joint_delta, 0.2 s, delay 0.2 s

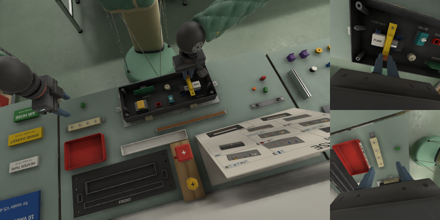R joints 94 44 -90 107 -87 92 -40, 753 -162 149, 0 0 -100, -97 -23 0, 60. L joints 111 62 -118 127 91 -76 77, 608 291 71, 0 1 -100, 24 -97 -1, 13. Torso joints 568. Camera 975 241 665, -34 -7 -94, 1 100 -8

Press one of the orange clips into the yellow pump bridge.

L492500499499492507499487
